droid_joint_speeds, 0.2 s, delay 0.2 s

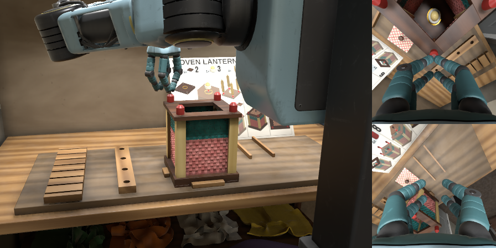R joints 102 23 -96 84 -79 89 12, 506 -65 253, 0 0 -100, -66 -75 0, 30, tips 19 -23 131, 19 23 131, -19 23 131, -19 -23 131. L joints 75 50 -65 105 83 -105 7, 471 214 234, 0 0 -100, -71 71 0, 0, tips 18 7 131, 19 -8 131, -19 -8 131, -19 8 131. Torso joints 732. Base. Camera -476 366 414, 94 -21 -28, -21 -98 0

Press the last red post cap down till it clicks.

[0.00, 0.00, 0.00, 0.00, 0.00, 0.00, 0.00, 0.74, 0.000, 0.000, 0.000, 0.000, 0.000, 0.000, 0.000, 0.000, 0.000, 0.000, 0.000, 0.000, -0.05, 0.02, -0.02, 0.01, -0.04, 0.06, -0.01, 1.00, -0.001, -0.010, -0.004, 0.000, 0.014, -0.006, 0.000, 0.015, -0.004, 0.000, -0.015, -0.004, 0.000, 0.000, 0.000, 0.00]
